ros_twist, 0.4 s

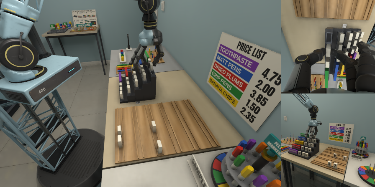R 607 269 206, 4 1 -100, -91 -40 -4, 9, tips 0 -17 176, 30 99 175, 0 15 178, -30 109 170. Base. Camera 748 -404 525, -23 76 -61, 96 27 -3

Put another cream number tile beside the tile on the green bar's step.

twist: {linear: {x: -0.002, y: -0.002, z: -0.003}, angular: {x: 0.00, y: 0.00, z: 0.00}}
gripper: {position: 0.011}
thumb: {thumb_x: 0.000, thumb_y: -0.026, thumb_z: 0.009}
index: {index_x: 0.000, index_y: 0.000, index_z: 0.000}
middle: {middle_x: 0.000, middle_y: 0.038, middle_z: 0.015}
ring: {ring_x: 0.000, ring_y: -0.004, ring_z: 0.003}
cmd_vel: {linear: {x: 0.000, y: 0.000}, angular: {z: 0.000}}
